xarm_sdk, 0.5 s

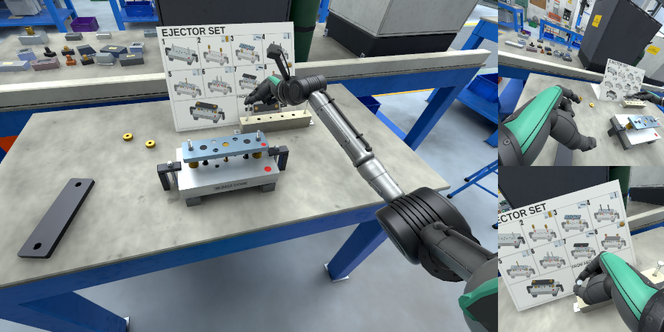R 727 -190 118, 37 65 -66, 87 -50 0, 0, tips 15 36 124, 17 52 125, 7 44 67, -10 41 60, -21 40 54. L 518 327 231, 6 -84 -54, -100 -8 0, 54, tips 15 0 124, 15 -93 126, 6 -44 74, -10 -40 66, -22 -39 60. Base. Head -15 39. Camera 144 -22 479, 65 -20 -73, -26 -97 4
right.set_servo_cartesian([727.1, -190.3, 117.8, -179.7, -48.9, 60.0])
right.set_gripper_position(0)
right.move_thumb(15.2, 36.3, 123.7)
right.move_index(16.5, 52.2, 125.4)
right.move_middle(6.6, 43.7, 67.1)
right.move_ring(-9.6, 40.9, 59.8)
right.move_little(-21.4, 40.4, 53.9)
left.set_servo_cartesian([518.0, 326.7, 231.3, 179.8, -57.2, -85.4])
left.set_gripper_position(474)
left.move_thumb(15.4, -0.1, 124.1)
left.move_index(14.8, -93.4, 125.7)
left.move_middle(6.3, -43.8, 74.3)
left.move_ring(-10.1, -40.3, 65.9)
left.move_little(-21.7, -38.7, 59.9)
base.move(0.0, 0.0, 0.0)
head.move(-15.0, 39.1)

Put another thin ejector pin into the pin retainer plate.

right.set_servo_cartesian([684.8, -171.3, 205.1, -179.8, -48.9, 73.8])
right.move_thumb(16.6, 43.1, 122.0)
right.move_index(17.7, 45.5, 123.2)
right.move_middle(6.6, 44.7, 65.6)
right.move_ring(-10.1, 42.0, 58.2)
right.move_little(-21.1, 40.1, 53.7)
left.set_servo_cartesian([517.7, 326.9, 231.4, 179.8, -57.2, -85.4])
left.set_gripper_position(477)
left.move_thumb(15.7, 0.1, 124.1)
left.move_index(15.1, -93.5, 125.7)
left.move_middle(6.3, -43.8, 74.4)
left.move_ring(-10.1, -40.2, 65.7)
left.move_little(-21.4, -38.7, 59.9)
base.move(0.0, 0.2, 0.0)
head.move(-14.9, 39.0)
